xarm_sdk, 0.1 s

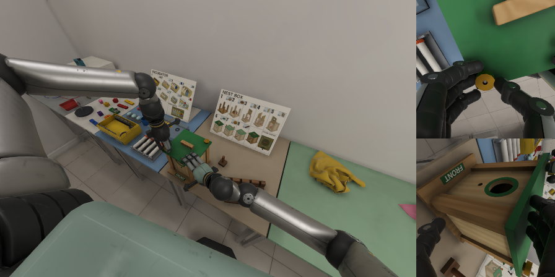R 419 206 143, 44 69 -57, 31 48 82, 110, tips 0 -64 145, 23 63 146, 0 63 147, -23 63 147. L 448 351 205, 1 0 -100, -58 -81 -1, 22, tips 0 20 145, 23 -12 145, 0 -20 147, -23 -13 145. Base. Head 20 48. Camera 126 27 729, 63 22 -75, 34 -94 0
right.set_servo_cartesian([419.1, 205.9, 142.5, 125.0, 0.0, 147.6])
right.set_gripper_position(738)
right.move_thumb(0.0, -64.0, 144.6)
right.move_index(23.0, 63.0, 146.4)
right.move_middle(0.0, 63.2, 146.7)
right.move_ring(-23.0, 63.2, 146.7)
left.set_servo_cartesian([447.7, 351.1, 205.4, -179.7, -0.4, -35.6])
left.set_gripper_position(151)
left.move_thumb(0.0, 20.0, 144.9)
left.move_index(23.0, -12.1, 145.2)
left.move_middle(0.0, -20.2, 147.4)
left.move_ring(-23.0, -12.6, 145.3)
base.move(0.0, 0.0, 0.0)
head.move(19.6, 48.3)

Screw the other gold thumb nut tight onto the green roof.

right.set_servo_cartesian([418.3, 203.7, 128.1, 127.7, 0.3, 147.7])
right.set_gripper_position(635)
right.move_thumb(0.0, -64.3, 144.5)
right.move_index(23.0, 48.1, 148.5)
right.move_middle(0.0, 48.7, 148.6)
right.move_ring(-23.0, 48.2, 148.6)
left.set_servo_cartesian([447.8, 351.6, 204.4, -179.8, -0.3, -30.1])
left.set_gripper_position(160)
left.move_thumb(0.0, 21.0, 144.9)
left.move_index(23.0, -14.1, 145.2)
left.move_middle(0.0, -21.2, 147.4)
left.move_ring(-23.0, -14.6, 145.3)
base.move(0.1, 0.1, 0.0)
